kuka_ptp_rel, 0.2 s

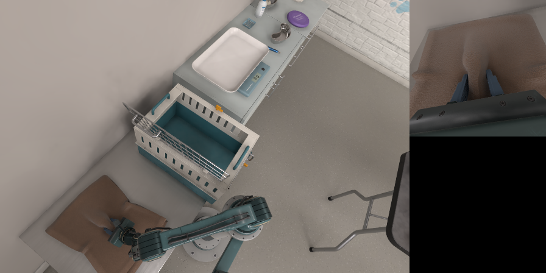R joints -52 80 95 39 -30 53, 457 333 41, 77 11 -63, 14 -99 0, 37. Camera 193 289 1219, 13 -47 -87, -81 -56 17

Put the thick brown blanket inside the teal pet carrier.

GRIP(27.1)
